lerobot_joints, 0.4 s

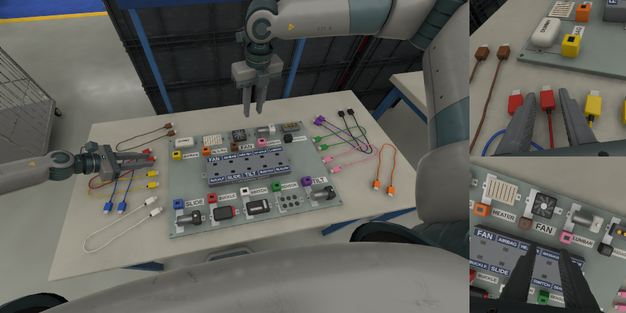R joints 99 36 -101 110 -85 83 62, 567 -158 200, 0 0 -100, 17 -99 0, 33. L joints 71 64 -110 102 -40 16 -81, 572 248 9, 32 -72 -62, -91 -41 0, 34. Torso joints 795. Base. Head -11 57. Camera 124 -12 644, 53 -10 -84, -19 -98 0
{"right_j1.pos": 99.2, "right_j2.pos": 36.4, "right_j3.pos": -100.6, "right_j4.pos": 109.6, "right_j5.pos": -84.7, "right_j6.pos": 82.7, "right_j7.pos": 62.3, "right_grip.pos": 26, "left_j1.pos": 70.8, "left_j2.pos": 63.5, "left_j3.pos": -110.0, "left_j4.pos": 102.3, "left_j5.pos": -39.7, "left_j6.pos": 16.4, "left_j7.pos": -81.2, "left_grip.pos": 27, "t1.pos": 795.1, "forward.pos": 0.0, "left.pos": 0.0, "turn_left.pos": 0.0, "pan.pos": -10.9, "tilt.pos": 57.2}

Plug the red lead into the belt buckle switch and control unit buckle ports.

{"right_j1.pos": 99.2, "right_j2.pos": 36.4, "right_j3.pos": -100.6, "right_j4.pos": 109.6, "right_j5.pos": -84.7, "right_j6.pos": 82.7, "right_j7.pos": 62.3, "right_grip.pos": 26, "left_j1.pos": 70.6, "left_j2.pos": 63.5, "left_j3.pos": -109.8, "left_j4.pos": 102.2, "left_j5.pos": -39.6, "left_j6.pos": 16.5, "left_j7.pos": -81.3, "left_grip.pos": 0, "t1.pos": 795.1, "forward.pos": 0.0, "left.pos": 0.1, "turn_left.pos": 0.0, "pan.pos": -10.9, "tilt.pos": 57.2}
